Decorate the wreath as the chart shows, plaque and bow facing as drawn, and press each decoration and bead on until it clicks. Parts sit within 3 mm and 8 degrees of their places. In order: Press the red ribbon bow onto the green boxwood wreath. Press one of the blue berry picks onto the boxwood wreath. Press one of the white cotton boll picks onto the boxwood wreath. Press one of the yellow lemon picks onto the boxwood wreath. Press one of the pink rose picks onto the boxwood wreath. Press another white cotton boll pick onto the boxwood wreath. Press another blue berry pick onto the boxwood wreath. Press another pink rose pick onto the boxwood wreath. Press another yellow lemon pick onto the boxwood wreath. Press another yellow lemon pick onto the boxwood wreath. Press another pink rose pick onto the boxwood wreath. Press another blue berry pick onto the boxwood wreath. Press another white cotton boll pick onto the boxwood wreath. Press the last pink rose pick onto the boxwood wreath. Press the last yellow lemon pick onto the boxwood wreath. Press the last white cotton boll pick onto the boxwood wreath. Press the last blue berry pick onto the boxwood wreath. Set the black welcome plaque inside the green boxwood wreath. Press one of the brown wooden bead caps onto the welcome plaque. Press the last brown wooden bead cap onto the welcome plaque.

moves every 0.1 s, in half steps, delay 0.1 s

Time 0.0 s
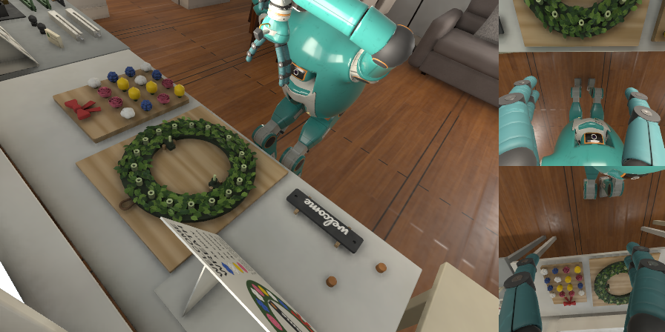C547 R509574510500600500570500429126t500425646i512574647m488574647e491545576 L527598443499600500430499571126t500575645i512426647m488426647e595558413

hold
B503502500
B511506501
B522511502
B533517503
B542522503
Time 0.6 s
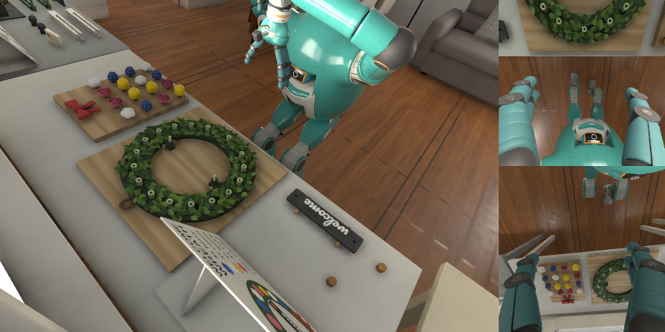C547 R506574500499600500571500429126t500425646i512574647m488574647e488545566 L525598433499600500429499571126t500575645i512426647m488426647e592558403

B548526503
B553528504
B556530505
B556530505
B554529504
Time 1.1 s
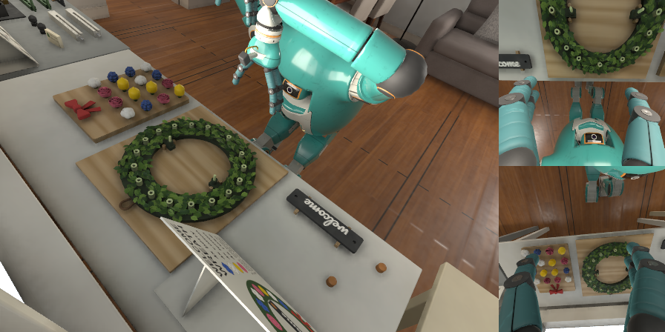C547 R497574467500600500572500430126t500425646i512574647m488574647e478545532 L517598400499600500428499569126t500575645i512426647m488426647e585558372

B549526503
B543523503
B535518503
B526513502
B515508501
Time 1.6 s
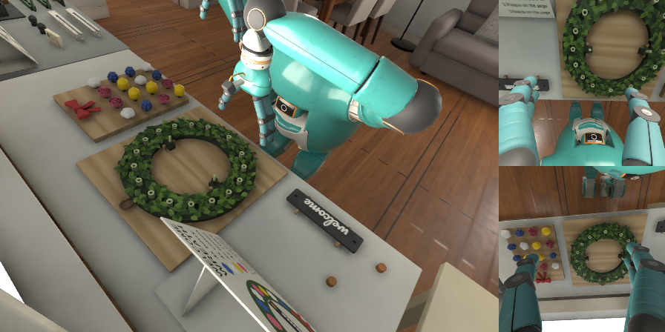C547 R490574441500600500573500431126t500425646i512574647m488574647e470545507 L511598375499600501427499569126t500575645i512426647m488426647e579558348

hold
hold
hold
hold
hold
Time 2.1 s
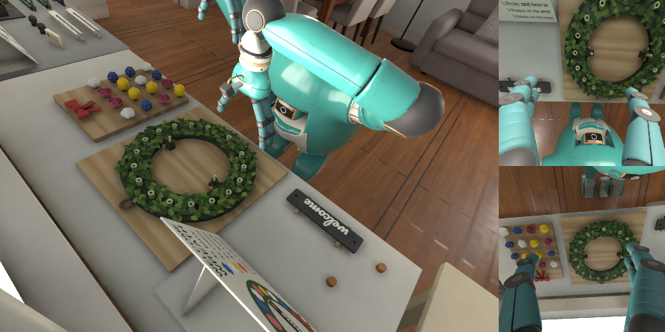C547 R490574441500600500573500431126t500425646i512574647m488574647e470545506 L511598374499600500427499569126t500575645i512426647m488426647e579558347

hold
hold
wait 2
R496498500
R490496503498498500500
R483494504496494500500e500502514
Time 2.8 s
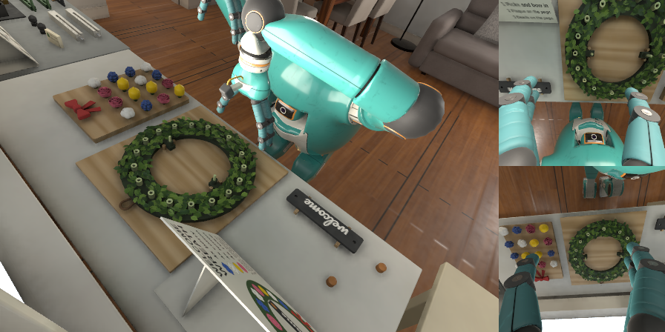C547 R489574440500600500573500431126t500425646i512574647m488574647e470545506 L511598374499600500427499569126t500575645i512426647m488426647e579558346

R477492505494492501500e502502518
R473490507492492501500e500504520
R465488508492492501500e497506522
R458486511492490503500e499508526
R454486514490486503500e498510530
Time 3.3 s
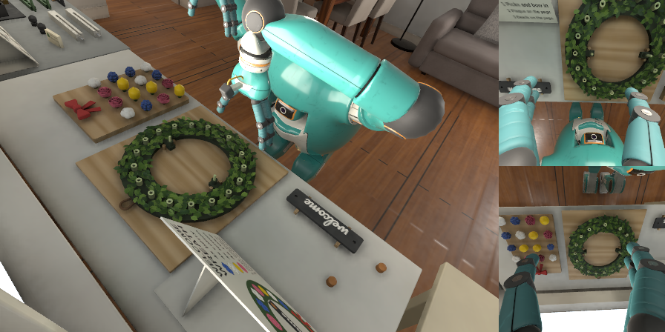C547 R481571442499600493578496437126t500425646i512574647m488574647e470547512 L511598374499600500427499569126t500575645i512426647m488426647e579558346

R450484516488484502500e496512532
R443486521487484504500e496516534
R437488524487482504500e494518535
R432488528487478504500e492522535
R430492532485476506500e491526537
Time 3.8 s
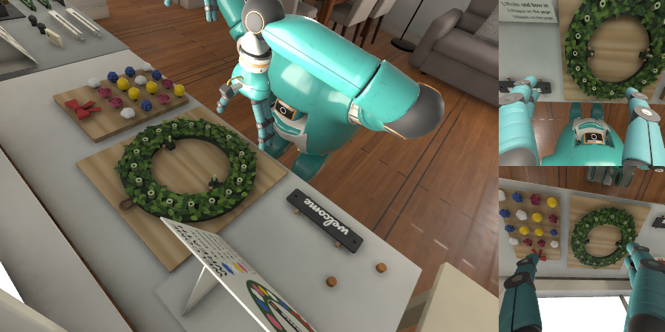C547 R466567448499598481587492452126t500425646i512574647m488574647e468551522 L511598374499600500427499569126t500575645i512426647m488426647e579558346

R425498535485476506500e489530537
R423502537487474506500e488532533
R421508539487472508500e486536531
R421514539487470510500e482540528
R421522537489466511500e481540524
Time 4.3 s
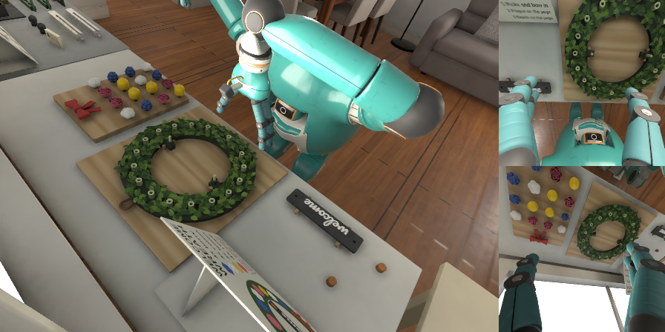C547 R445568457500595468597492477126t500425646i512574647m488574647e464561531 L511598374499600500427499569126t500575645i512426647m488426647e579558346

R421532533489464511500e480542518
R422540529489462511500e476546513
R426546525490460513500e475546507
R429554517492458513500e474546501
R435560508494456515500e471546492
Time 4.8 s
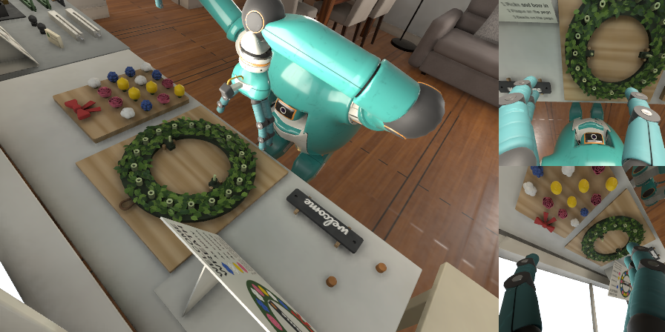C547 R424579465505591458599501514126t500425646i512574647m488574647e457574534 L511598374499600500427499569126t500575645i512426647m488426647e579558346

R437564500494452515500e472544484
R444566493494450515500e470540480
R452566484496450516500e469536472
R457568476498448518500e472534468
R462564467498446520500e474528465
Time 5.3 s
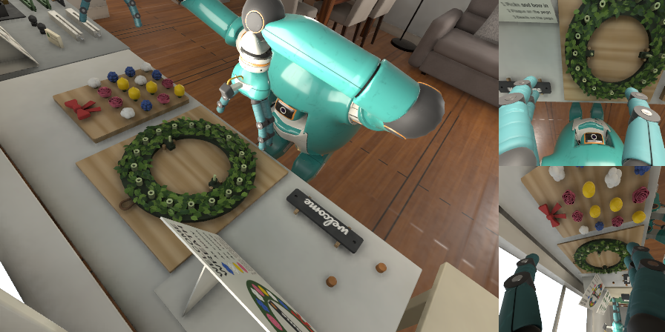C547 R409597463513590458581515557126t500425646i512574647m488574647e449585527 L511598374499600500427499569126t500575645i512426647m488426647e579558346

R468562464500444518500e473522456
R473556460500444518500e477518455
R479552457502444520500e478512453
R484546454502444520500e484508454
R486538454502444520500e484502452
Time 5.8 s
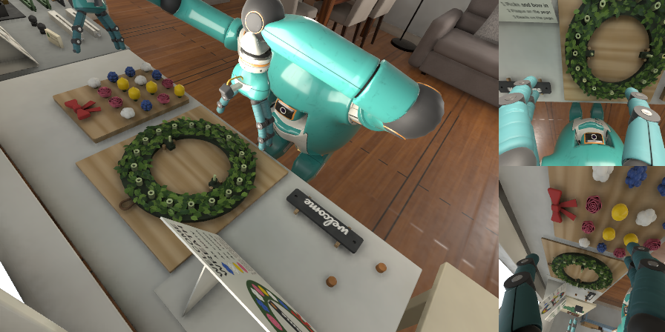C547 R401612452518592466536526590126t500425646i512574647m488574647e442590514 L511598374499600500427499569126t500575645i512426647m488426647e579558346

R487532456504444521500e486500450
R489526458506446519500e490492450
R491522461506448519500e492490451
R493514463506450519500e495488457
R494508465508454517500e497486455
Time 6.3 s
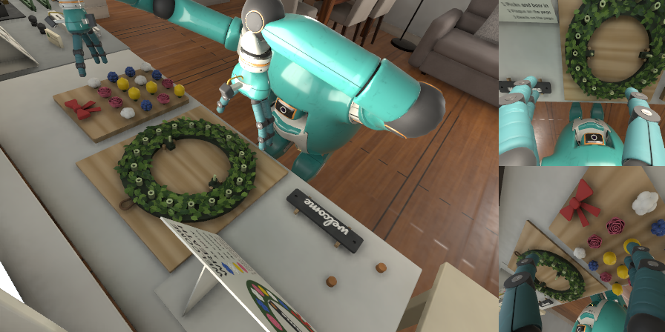C547 R398620441516597480482523596126t500425646i512574647m488574647e440589500 L511598374499600500427499569126t500575645i512426647m488426647e579558346

R494502469508458515500e499484458
R495502473508460515500e499486462
R495496477506462515500e501482472
R494494481506466513500e501484472
R494492483507470511500e505484476
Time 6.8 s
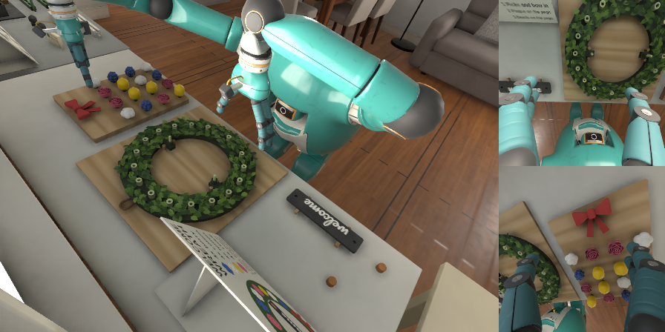C547 R397620433508599492444511582126t500425646i512574647m488574647e440584491 L511598374499600500427499569126t500575645i512426647m488426647e579558346

R496492485507476509500e505484478
R498492488507480509500e504486482
R497494492505482507500e502490484
R497494494503486504500e503490488
R497494496503492504500
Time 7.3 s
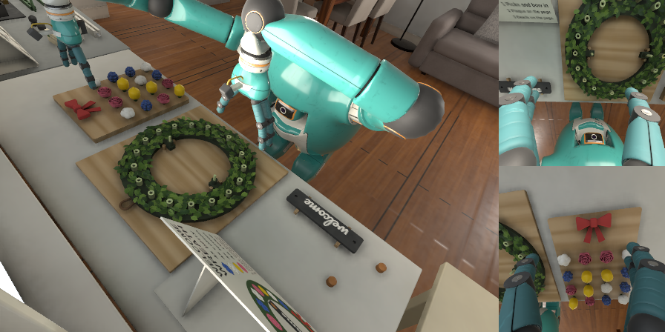C547 R395618430501600499427502569126t500425646i512574647m488574647e441580486 L511598374499600500427499569126t500575645i512426647m488426647e579558346

hold
R500500500
hold
hold
R492508499t500501500i500499500m500499500 L513506496500498500500t500498500i500502500m500502500
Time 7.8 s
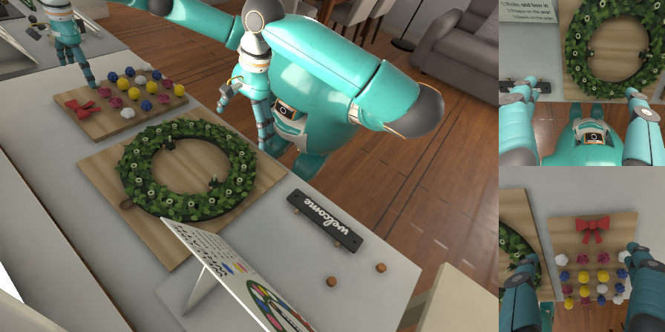C547 R395618430500600500426500567126t500425646i512574647m488574647e441580485 L511598374499600500427499569126t500575645i512426647m488426647e579558346

R484520498t500505500i500495500m500495500 L525514491500496500500t500490500i500510500m500510500
R470538496 L542522487500486500500t500488500i500512500m500512500
R460554495t500504500i500496500m500496500 L555526483500474500500t500489500i500511500m500511500
R462566495t500507502i500495501m500495501 L557526481500466500500t500492500i500511500m500511500
R472566497t500501500i500499500m500499500 L555526483500462500500t500494500i500511500m500511500
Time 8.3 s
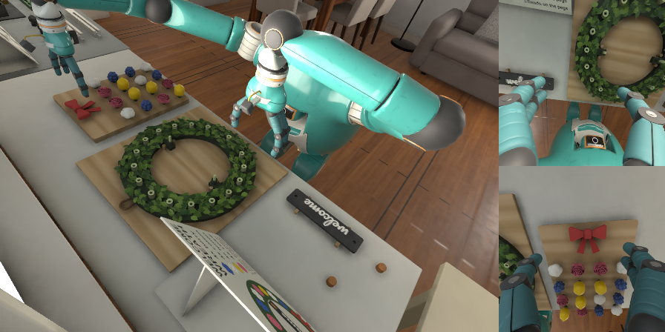C547 R387630429500600500426500567118t500432646i512567647m488567647e440585479 L522604370499600500416499554102t500561646i512441647m488441647e591560341

R484552498t500507502i500494502m500494502 L552526484500462498500t500495500i500511500m500511500
R494532499t500498499i500501499m500501499 L552526484500462498500t500494500i500504500m500504500e555504493
R500516500 L554526485500462500500t500493500i500504500m500504500
L554524485500462500500t500501500
L553526482500462498500t500491501i500512500m500512500
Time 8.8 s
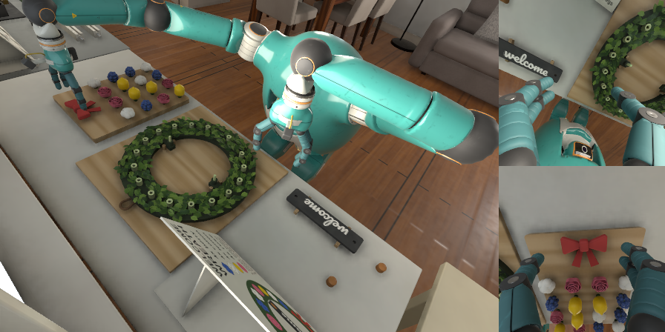C547 R385638429500600500426500567117t500432646i512567647m488567647e440589479 L537611366499600500402499520085t500553646i512451647m488451647e607563339

Rm500501500 L553526482500462498500t500497500i500501500m500501500
L553526482500462500500t500494500i500503500m500503500
L552526484500462500500t500500499i500495500m500495500
L554526485500462498500
L555526483500462498500
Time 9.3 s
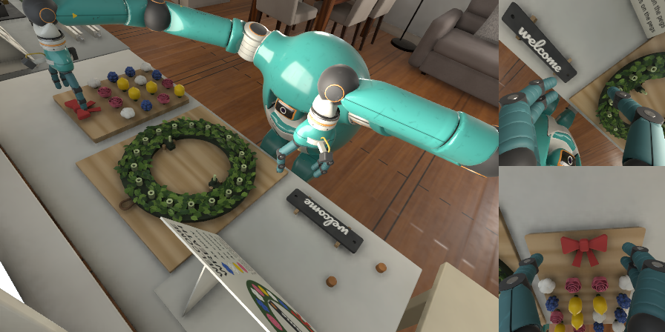C547 R385638429500600500426500567119t500432646i512567646m488568647e440589479 L552618361499600500401499483078t500548646i512453647m488453647e623569339

L553526482500462500500
L552526484500462500500
L552528484500462498500
L550530484500462498500
L550532484500462500500
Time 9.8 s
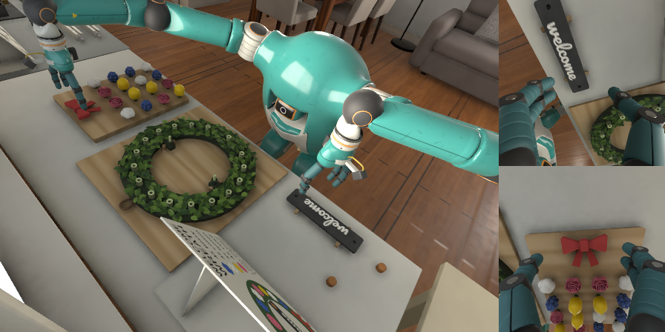C547 R385638429500600500426500567119t500432646i512567646m488568647e440589479 L566626356500600500414500449080t500549646i512452647m488452647e640576343

L548536486498464500500
L544542487500466498500
L538548489500470498500
L525544491500480500500
L513532496
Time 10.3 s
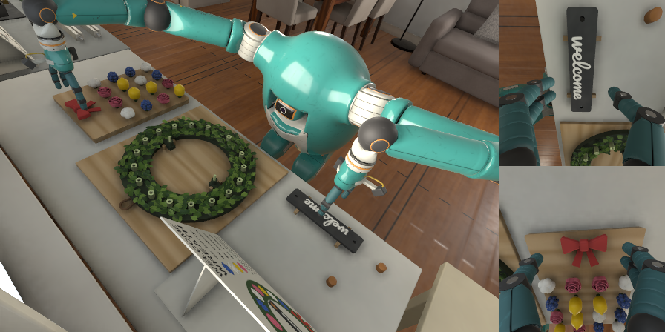C547 R385638429500600500426500567119t500432646i512567646m488568647e440589479 L577638352500600500432500426080t500549646i512452647m488452647e652582349

L504516499
hold
hold
hold
R498514502500498500500t500505500i500495500m500495500 L500500500
R496528503
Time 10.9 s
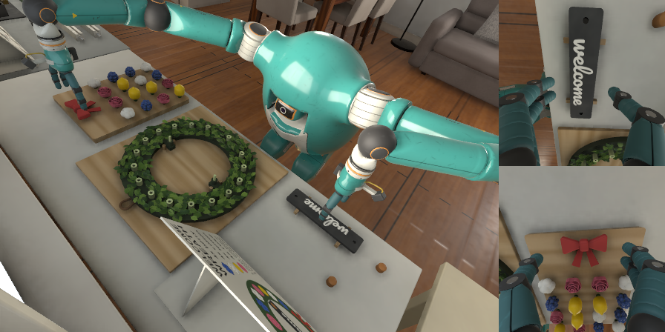C547 R385638429500600500426500567118t500432646i512567646m488568647e440589479 L578640352500600500433500426080t500549646i512452647m488452647e653582349

R496540503500498500500i500495500m500495500
R498544504t500502500i500495500m500496500
R498540502i500495500m500495500
R498530500t500502500i500495500
R500520498t500503500i500495500m500495500
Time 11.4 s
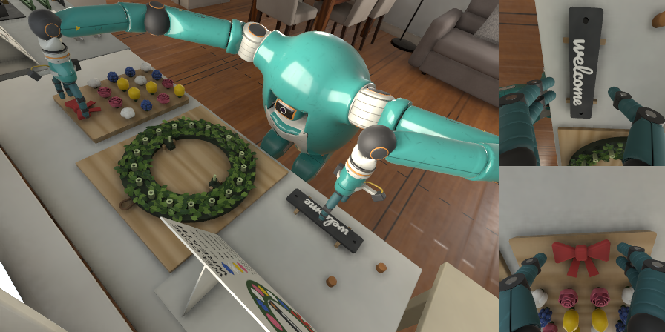C547 R384649430500600500425500566104t500437646i512558647m488559647e439594481 L578640352500600500433500426080t500549646i512452647m488452647e653582349

R500512500t500503499i500495500m500495500
Rt500503499i500495500m500495500
Rt500504500i500495500m500495500
Rt500504500i500495500m500495500
Rt500504500i500499500m500495500
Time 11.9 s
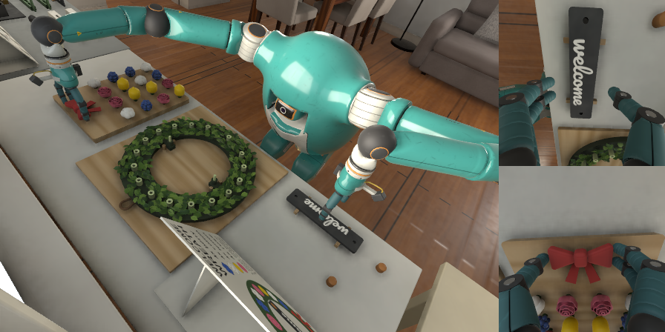C547 R384651430500600500425500566092t500442645i512552646m488552647e439595481 L578640352500600500433500426080t500549646i512452647m488452647e653582349

Rt500505500i500495500
Rt500518500i500485500m500487500
R500498500t500531499i500475499m500477499
R500488500t500535497i500472498m500473498
R502474500t500536496i500470497m500471497
R504450500t500536495
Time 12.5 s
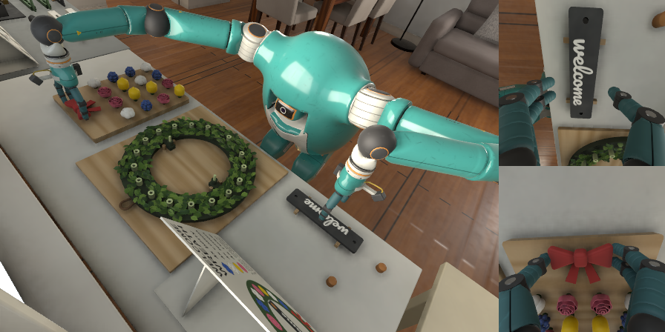C547 R384649430500600500425500566088t500445646i512550646m488550647e439593481 L578640352500600500433500426080t500549646i512452647m488452647e653582349

R510428499
R529416495
R551420494
R573434493
R588450491
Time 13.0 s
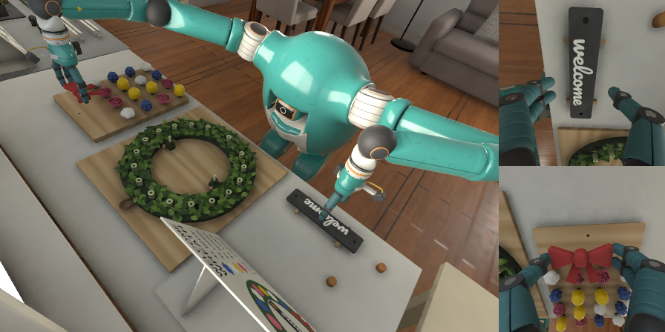C547 R393629429499600500425500566087t500446645i512550646m488550647e440585487 L578640352500600500433500426080t500549646i512452647m488452647e653582349

R596466488
R600478488
R602490488
R604494487e504488519
R604498487500502496500e504486513
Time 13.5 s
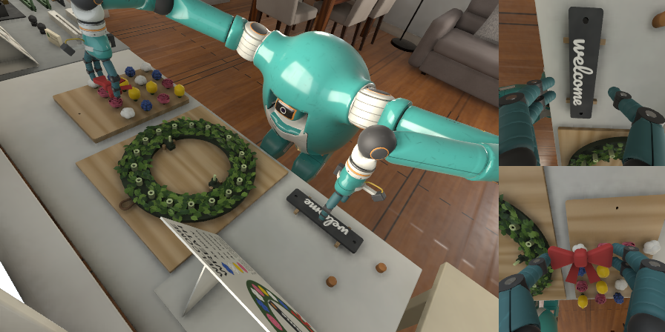C547 R419622426499600500425499566087t500446645i512550646m488550647e441581496 L578640352500600500433500426080t500549646i512452647m488452647e653582349

R604500487
R602502486
R605502485
R604502487
R604500487
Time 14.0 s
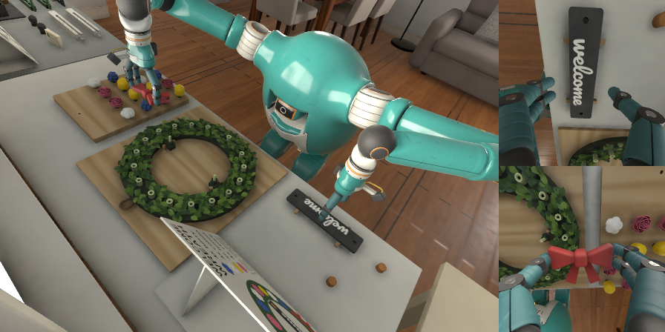C547 R448622422499600500425500566087t500446645i512550646m488550647e441579495 L578640352500600500433500426080t500549646i512452647m488452647e653582349

R602500486
R602500486502500498500e505482458
R602500486
R604500489
R602500488
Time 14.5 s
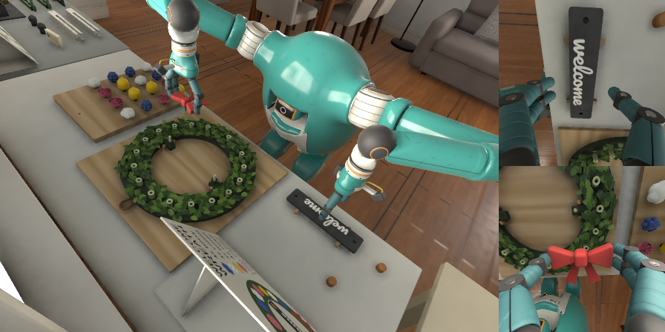C547 R477622419500600500425499567087t500446645i512550646m488550647e443575483 L578640352500600500433500426080t500549646i512452647m488452647e653582349

R600502488
R594506487
R580510490e521484442
R553514494
R529516497
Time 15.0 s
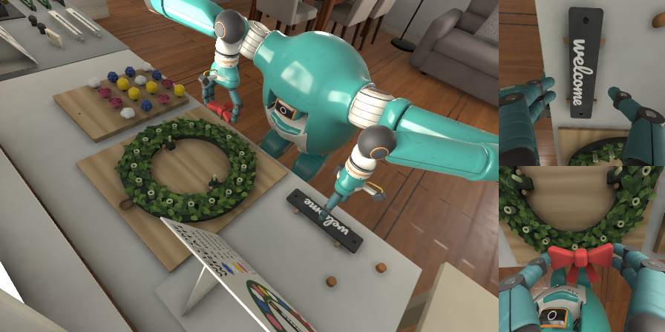C547 R502624416500600500425500566087t500446645i512550646m488550647e447572467 L578640352500600500433500426080t500549646i512452647m488452647e653582349

R510510497
hold
R500500500
hold
hold
R502506502
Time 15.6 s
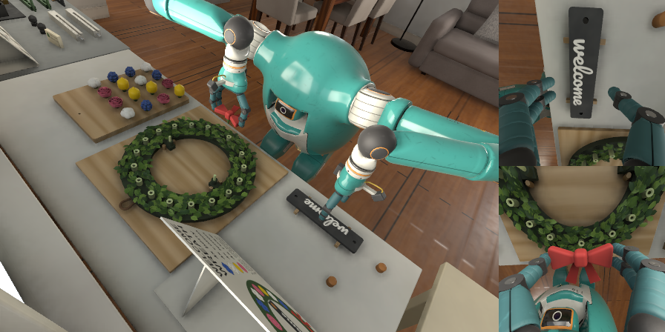C547 R504625416500600500425500566087t500446645i512550646m488550647e448572466 L578640352500600500433500426080t500549646i512452647m488452647e653582349

R505512505
R509522509500498502500
R511532509
R509540507
R503546504
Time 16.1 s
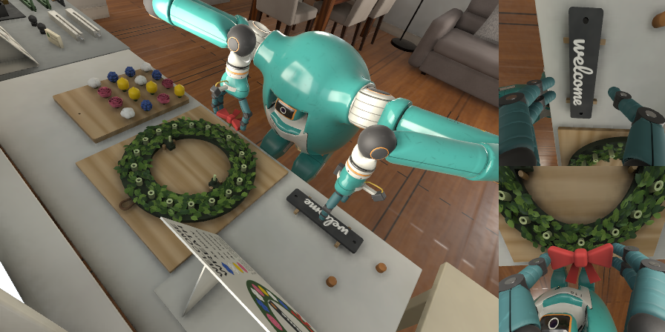C547 R506633418500600500425500566087t500446645i512550646m488550647e447575464 L578640352500600500433500426080t500549646i512452647m488452647e653582349

R502544502
R500538500
R500530500
R500526500e498508498
R500526500
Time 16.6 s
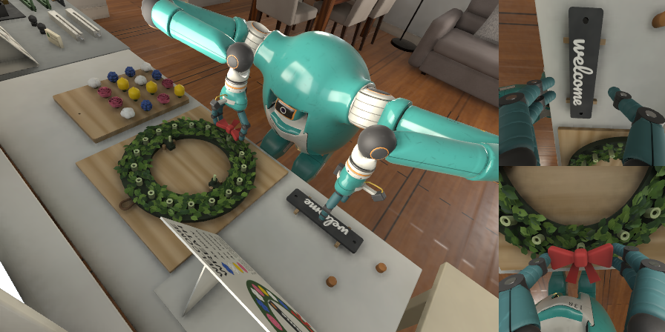C547 R506642418500600500425500566087t500446645i512550646m488550647e446580463 L578640352500600500433500426080t500549646i512452647m488452647e653582349

R500524502
R500522500
R500526500
hold
hold
R498510502t500527499i500477499m500478499
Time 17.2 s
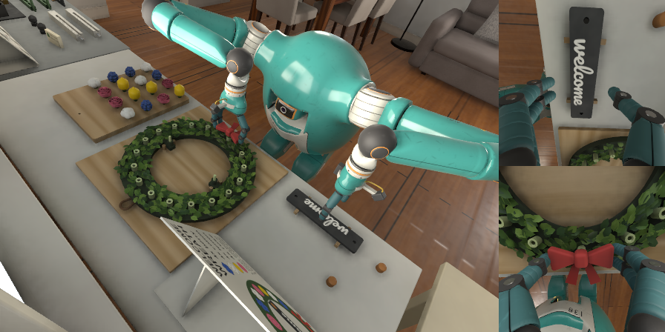C547 R507645418500600499425501566087t500446645i512550646m488551646e446581463 L578640352500600500433500426080t500549646i512452647m488452647e653582349

R498498502t500509500i500492500m500492500
R500496500t500499500i500501500m500501500
R500494500t500499500i500502500m500503500
R500486500t500498500i500503500m500503500
R500476500t500497500i500504500m500504500
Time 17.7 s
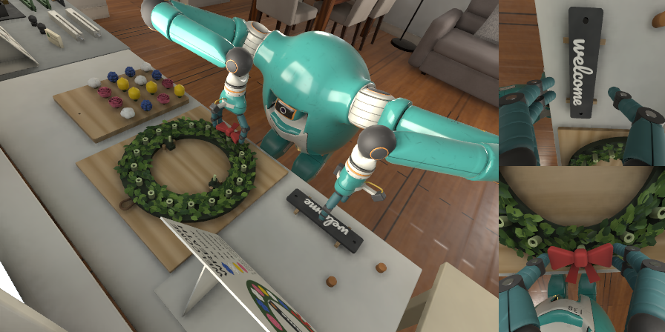C547 R506644418500600500425500566092t500443644i512552646m488553646e446581463 L578640352500600500433500426080t500549646i512452647m488452647e653582349

R500462500t500491500i500510500m500509500
R500452500t500494500i500507500m500507500
R500458500t500497501e507474507
R500472500t500501501e505478507
R500486500
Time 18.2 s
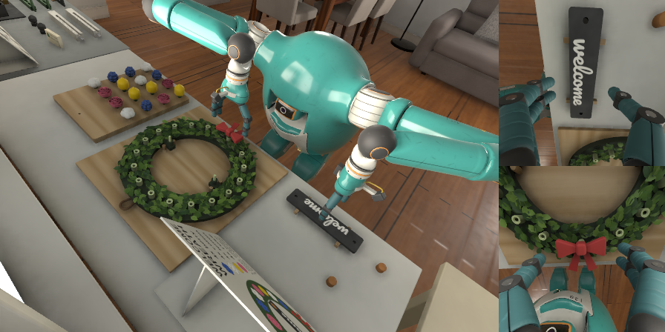C547 R506634418500600500425500566107t500436645i512561646m488561646e447575464 L578640352500600500433500426080t500549646i512452647m488452647e653582349

R500496500
Rt500501500
hold
R500498500t500505500i500495500m500495500
R494492503t500512500i500487500m500488500
R483484506500498500500m500488500
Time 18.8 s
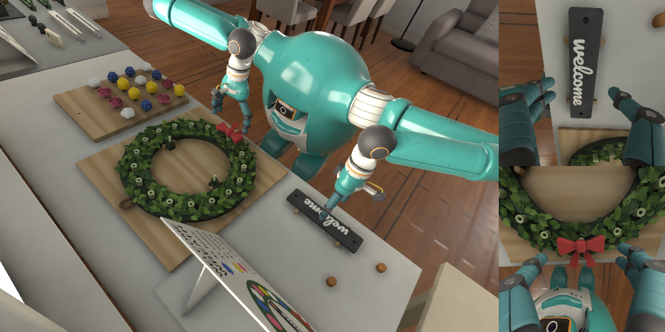C547 R506632419500600500425500566096t500443646i512555646m488556646e447574465 L578640352500600500433500426080t500549646i512452647m488452647e653582349

R458480515500494500500t500508500i500488500m500488500
R432480526500488500500t500505500i500488500m500488500
R413486534500478498500t500504500i500495500m500489500
R405494537500470500500t500506500i500495500m500495500
R403498536500468500500t500508500i500496500m500496500e490516594
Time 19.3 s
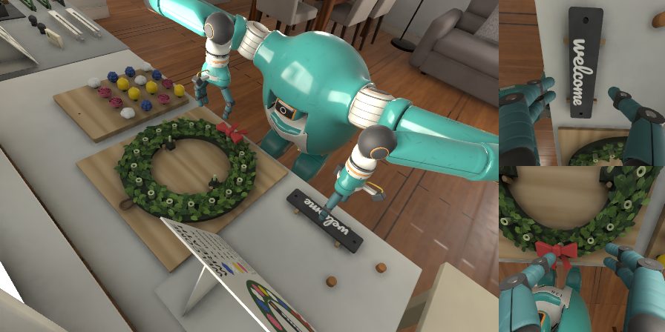C547 R487628425500600499415501553070t500453646i512542646m488539646e442577485 L578640352500600500433500426080t500549646i512452647m488452647e653582349

R403498536500466500500t500498500i500499500m500499500e497514590
R403498536500466502500t500506499i500492499m500492499e502514581
R401500538500466502500t500503500i500498500m500499500e507512575
R403500536500466502500t500505500e510510570
R403502536500466502500t500503500e513504558
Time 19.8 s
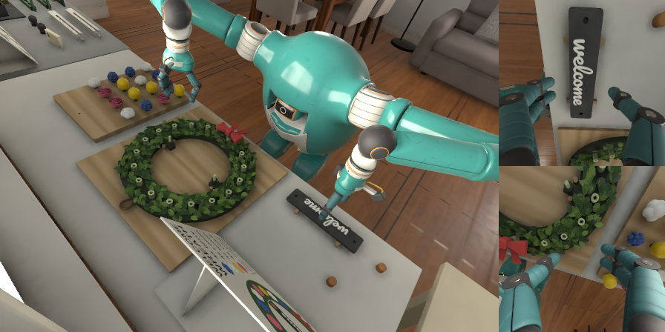C547 R460627435500600499403500524060t500459645i512536646m488536646e443581508 L578640352500600500433500426080t500549646i512452647m488452647e653582349

R403506536500468502500
R405512537500468500500
R415526532500472500500
R433536524500478502500
R460536515500486502500
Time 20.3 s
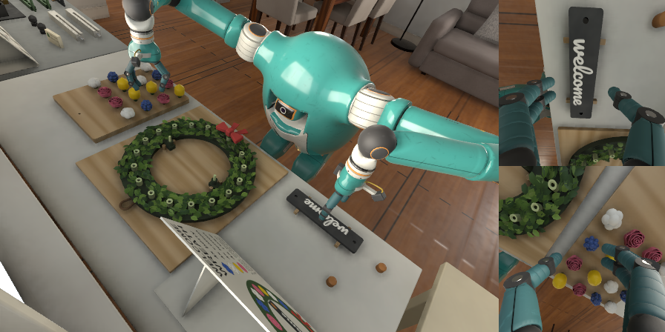C547 R437632444501600500400501499058t500461645i512537646m488537646e445582518 L578640352500600500433500426080t500549646i512452647m488452647e653582349

R485528506
R496514501
R500504500
hold
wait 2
R502514500t500505500i500495500m500495500
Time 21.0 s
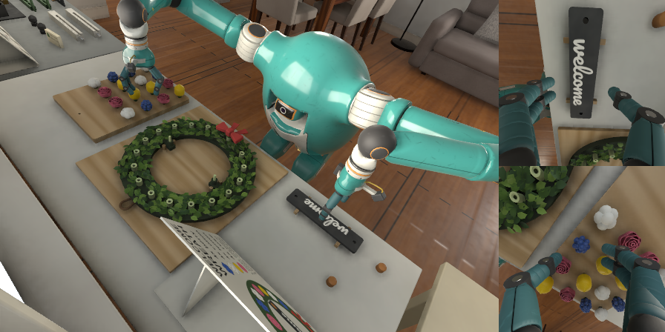C547 R434637445500600500400500495058t500461645i512537646m488537646e446584519 L578640352500600500433500426080t500549646i512452647m488452647e653582349

R502530500
R502540502502500502500t500505500i500495500m500495500
R504546502t500505500i500495500m500495500
R502540500500500500500t500505500i500495500m500495500
R500530500t500505500i500495500m500495500
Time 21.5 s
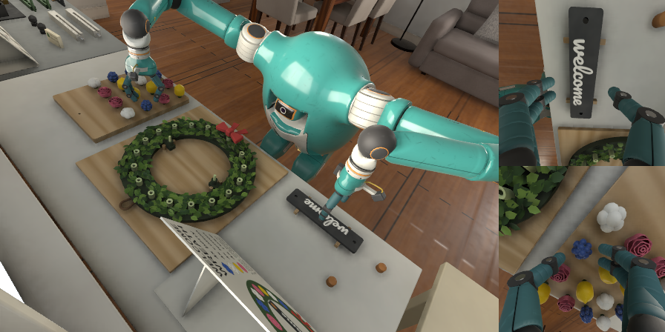C547 R434646446500600501400500495046t500468645i512531647m488531647e445586520 L578640352500600500433500426080t500549646i512452647m488452647e653582349

R500520500t500505500i500495500m500495500
R500512500t500505500i500495500m500495500
Rt500505500i500495500m500495500
Rt500505500i500495500m500495500
Rt500501500i500499500m500499500
